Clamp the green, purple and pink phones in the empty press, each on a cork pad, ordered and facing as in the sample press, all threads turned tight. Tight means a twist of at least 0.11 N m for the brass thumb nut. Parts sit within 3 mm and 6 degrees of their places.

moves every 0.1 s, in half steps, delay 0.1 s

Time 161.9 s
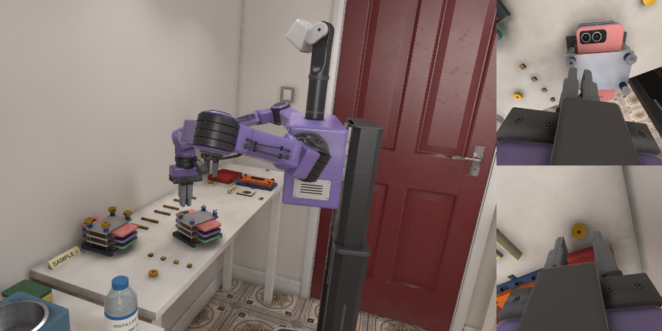C515 R462630667500600500419500559040e542551677 L457611524500600500583500556009e484536447

L596498524499418498500e509458516
L593498523499422498500e507456522
L578508519499440498500
L555520513502464499500
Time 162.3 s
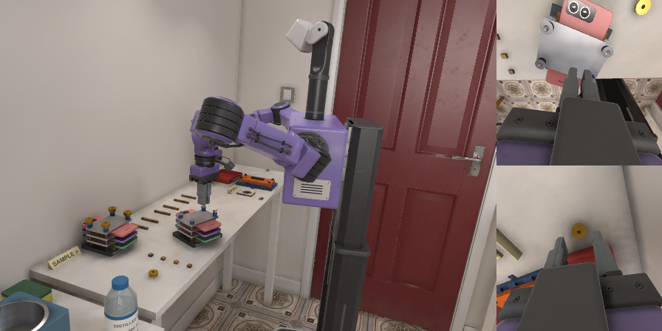C515 R462630667500600500419500559040e542551677 L470611528499600500555500584009e486529450

L533526506
hold
L506508501
hold
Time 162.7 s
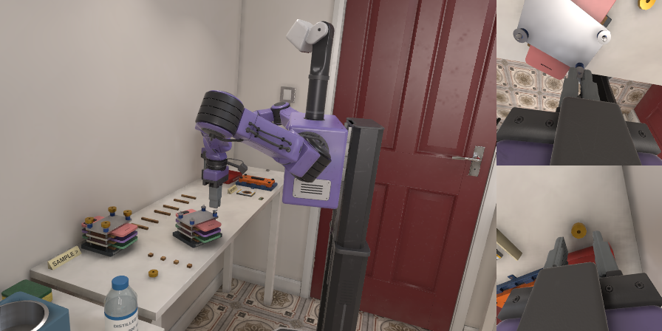C515 R462630667500600500419500559040e542551677 L479614530500600500536500593009e486527452

hold
hold
L500504500
L500508500
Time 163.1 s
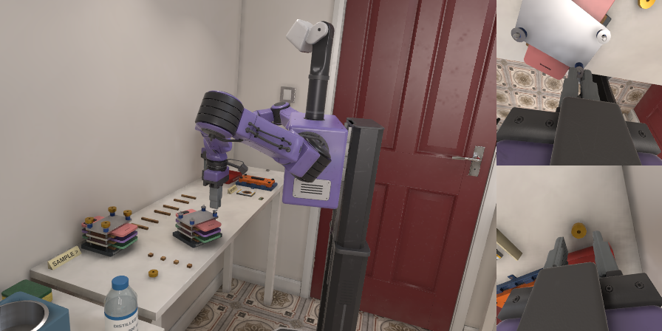C515 R462630667500600500419500559040e542551677 L479614530500600500536500593009e485527452

L500512500
L500514500
L499514498
L499514498
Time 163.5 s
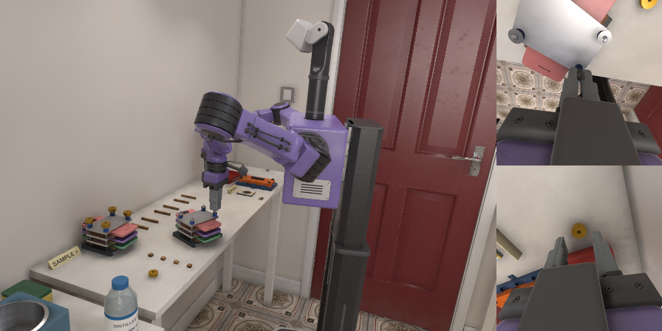C515 R462630667500600500419500559040e542551677 L479616530500600500536500593009e485527453

L500512500
L500512500
hold
hold
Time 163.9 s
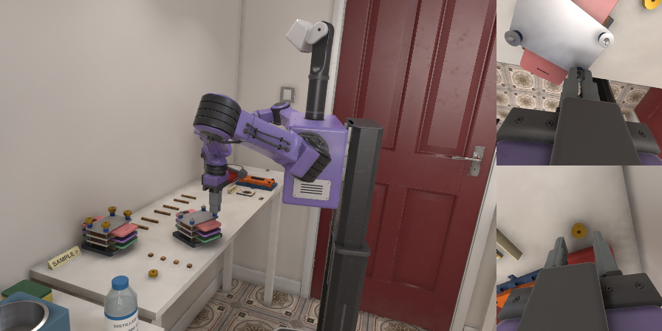C515 R462630667500600500419500559040e542551677 L479618530500600500536500593009e484528453

hold
hold
L501478497498500501531e505494494
L498458494
L484452477500500500500
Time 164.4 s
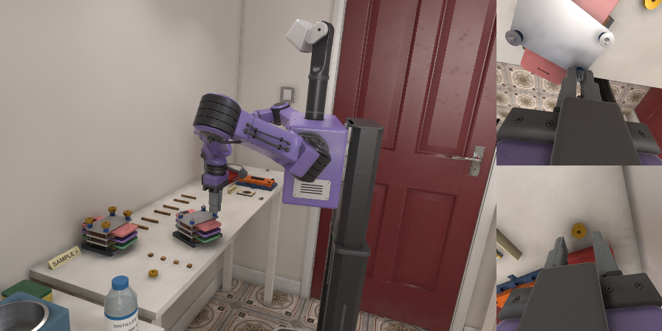C515 R462630667500600500419500559040e542551677 L479617530500600500536500593029e484528453

L469462451
L446478418e543522422
L428492392e552540406
L416500373e560550403
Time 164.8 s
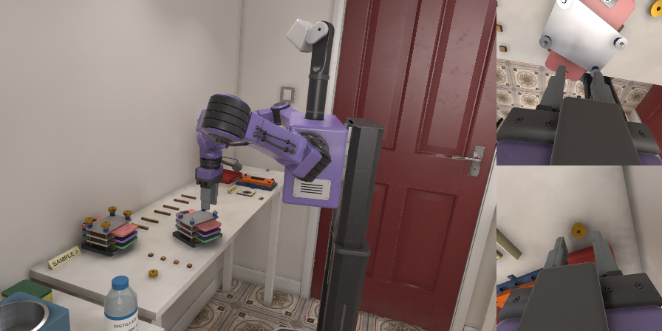C515 R462630667500600500419500559040e542550677 L473611521500600500536500593040e489528445

L412504364e562552414
L410504361e561550427
L410506361e554548441
L409506359e546542454
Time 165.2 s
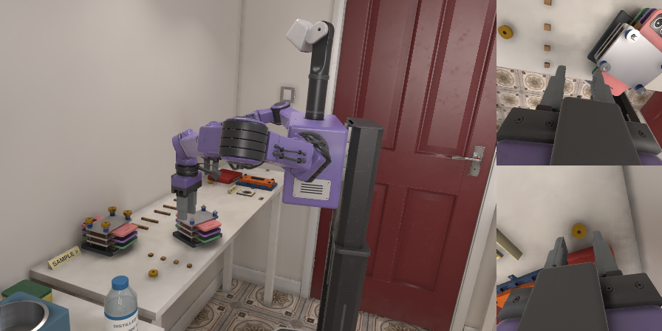C515 R462630667500600500419500559040e542550677 L458611499500600501536499593040e500536430

L408506359e537536465
L410506358e526526478
L408506359e514524485
L411514362
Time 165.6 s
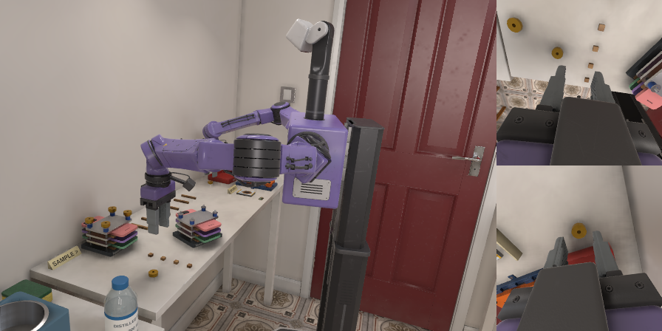C515 R462630667500600500419500559040e542550677 L443612475500600501536499593040e507543423

L415528369
L427558390
L444582415
L464588447
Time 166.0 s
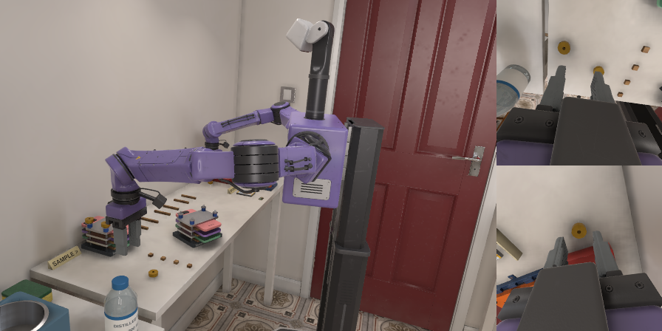C515 R462630667500600500419499559040e542550677 L431616457501600501536499593040e506546423

L481576472
L492550488
hold
hold
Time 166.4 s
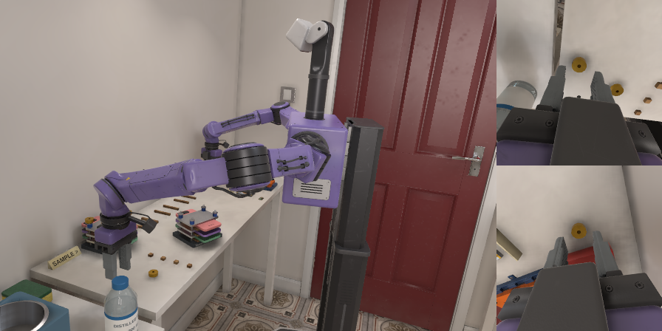C515 R462630667500600500419500559040e542550677 L426630449500600500536500593040e502548425

hold
hold
L501514502
L502528503
L502540503
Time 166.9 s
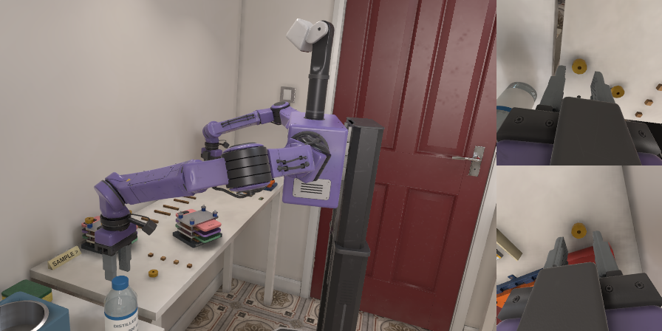C515 R462630667500600500419500559040e542550677 L426631450500600500536500593040e502549425

L501542502
L500536500
L502528499
hold
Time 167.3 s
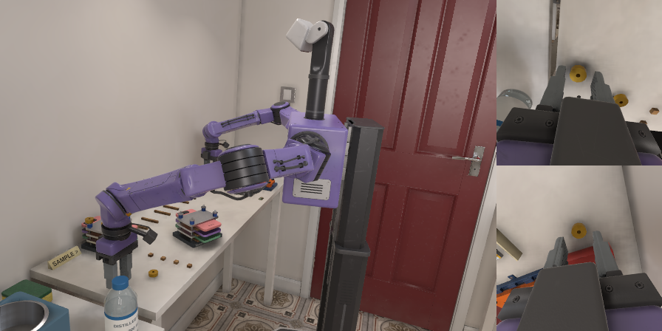C515 R462630667500600500419500559040e542550677 L427637450500600500536500593040e500550426

hold
L500502500
hold
hold
hold
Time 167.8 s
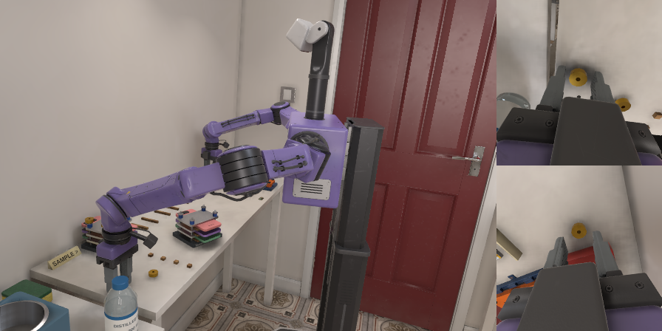C515 R462630667500600500419500559040e542550677 L427639450500600500536500593040e500551426

L500500500500502500480
Le502504499
hold
hold
L501488502
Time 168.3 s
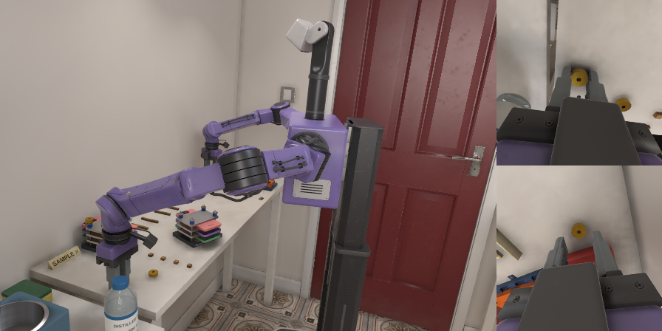C515 R462630667500600500419500559040e542551677 L427639450500600500537500593025e500551426

L501466502500500500494
L505442511500492500500
L515424526500480500500
L529424550500460500500e523482487
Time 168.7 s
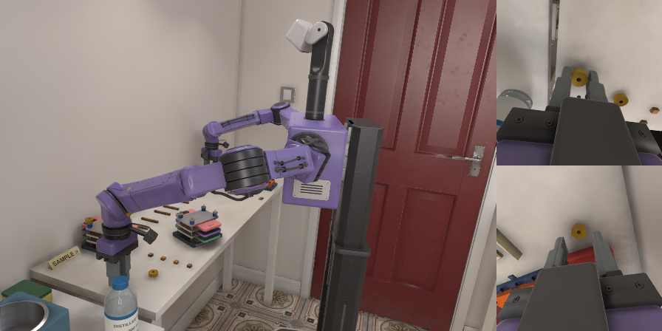C515 R462630667500600500419500559040e542551677 L427635450500600500536500593025e501550425

L546436578499440498500
L560452602499426498500
L567462616500418500500
L573466625500414500500
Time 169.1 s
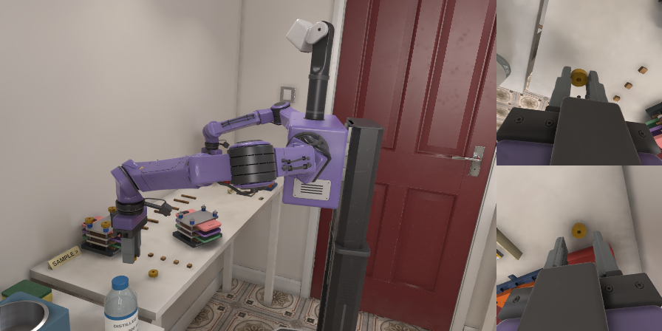C515 R462630667500600500419500559040e542550677 L433624462500600500507500600025e505546424

L575468628502412499500e486462519
L575468628502412499500e475456531
L575470628502412499500e471448539
L574470626502418499500e466440550
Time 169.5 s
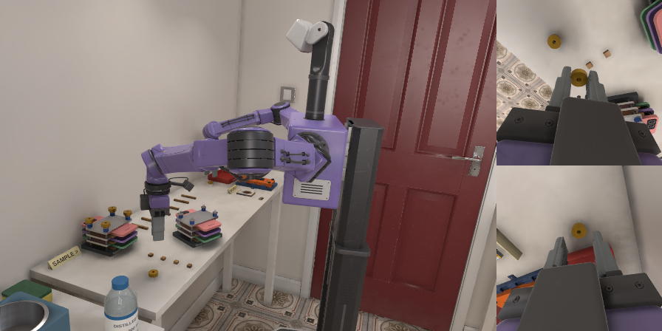C515 R462630667500600500419500559040e542551677 L445618483499600499458500591025e503539426

L575470623502426499500e466436557
L566474610502446499500e467444559
L553480588502468499500
L535486558
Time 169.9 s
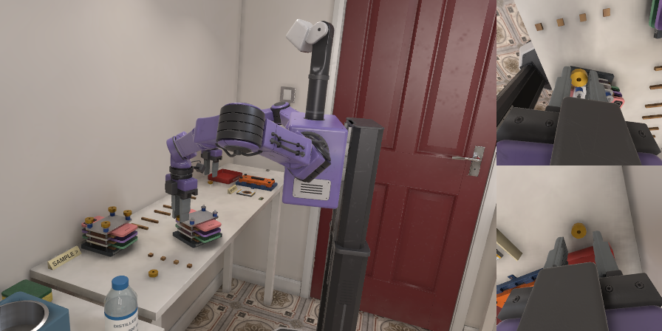C515 R462630667500600500419500559040e542550677 L457613503499600499424500565025e497529435

L519492531
L508498512
hold
hold
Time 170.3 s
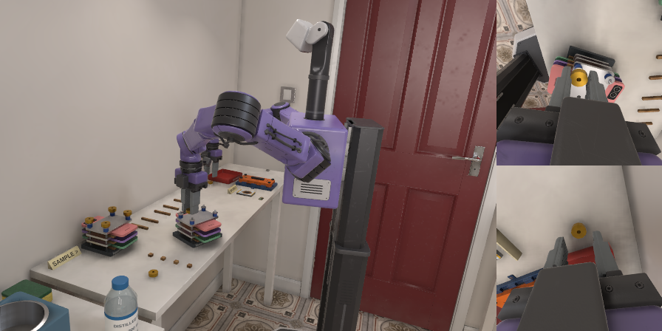C515 R462630667500600500419500559040e542551677 L462611510500600500420500560025e495526440

hold
L506508508
L510514515
L510520515
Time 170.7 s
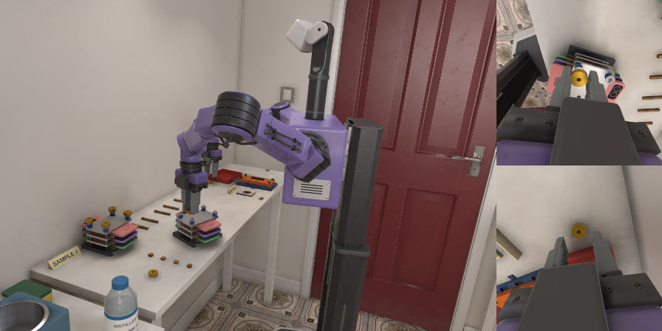C515 R462630667500600500419500559040e542551677 L462612511500600500420500560025e495526440

L506520508
L502522503
L500520500
L500514500
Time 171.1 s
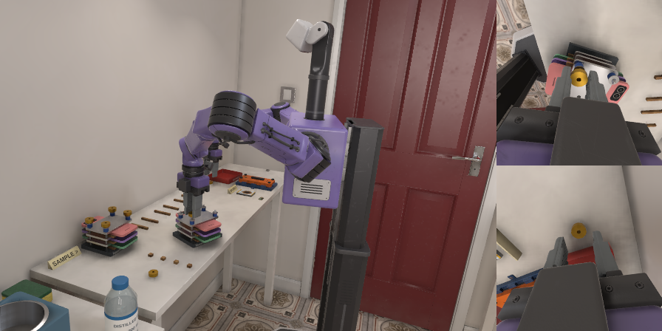C515 R462630667500600500419500559040e542551677 L463616513500600500420500560025e493526442

hold
hold
hold
L500502500500546500500e498520489
L500502500500594500500
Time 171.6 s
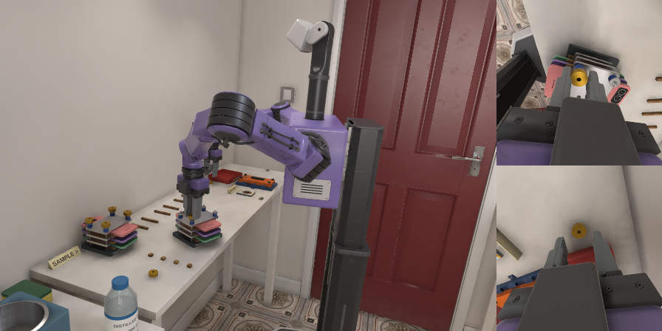C515 R462630667500600500419499559040e542551677 L463617513500600500420500560025e492526443

L500502500500630500500e495542479
L500502500500642500500
L500502500500646500500e495542482
L500502500500648500500
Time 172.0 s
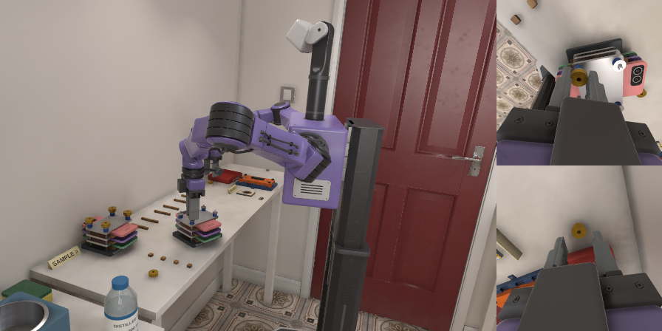C515 R462630667500600500419500559040e542551677 L463617512500600500470500595025e492532440

L500502500500648500500e497536485
L500502500500648500500
L500502500500646500500e498536489
L500502500500646500500
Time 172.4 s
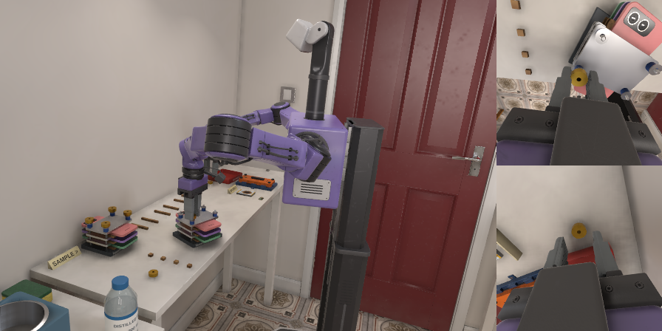C515 R462630667500600500419500559040e542550677 L463617512500600500552500585025e491537437

L500502500499646498500e495534493
L500502500500646500500
L500502500500648500500e498532494
L501502502500648500500
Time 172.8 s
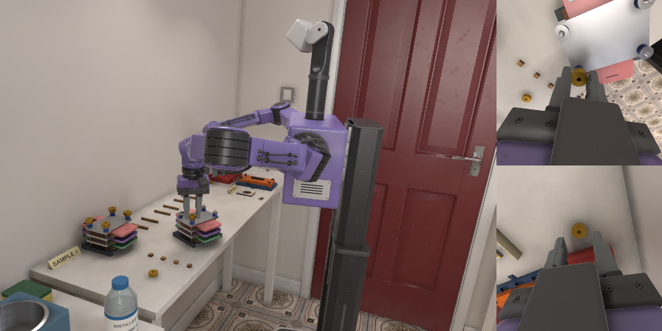C515 R462630667500600500419500559040e542550677 L463617512500600500598500517025e491543436

L501502502500648500500e498528497
L501502502500646500500
L501502502500646500500e500528493
L501502502500646500500
